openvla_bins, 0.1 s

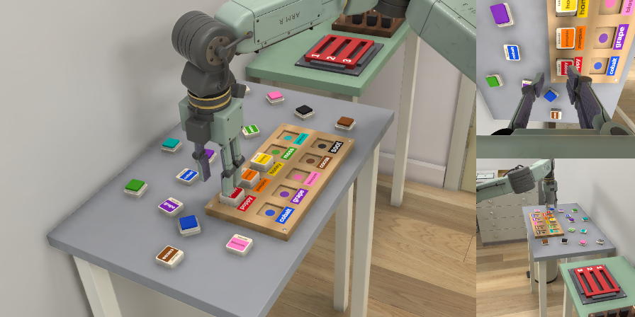R -34 28 932, 5 77 64, 85 30 -43, 41. Camera 624, -8 -81 -57

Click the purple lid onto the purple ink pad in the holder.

111 130 130 126 132 130 88
